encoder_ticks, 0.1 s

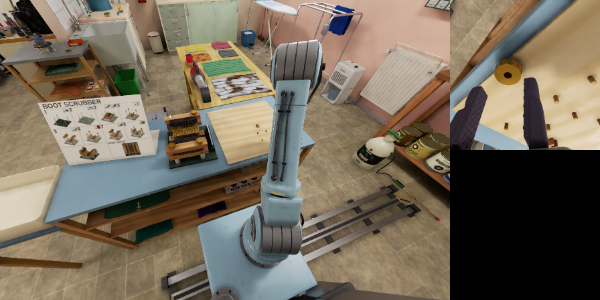R joints 21 37 -21 114 13 39 -38, 429 -277 56, 0 0 -100, 50 87 0, 42. Torso joints 485. Base. Head -19 52. Camera 11 160 666, 59 -20 -78, -32 -95 0
2285,2465,1805,3349,2201,2486,1615,42,485,0,0,2048,1834,2635

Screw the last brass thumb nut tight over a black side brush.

2297,2488,1821,3353,2223,2454,1613,42,485,0,0,2048,1834,2635
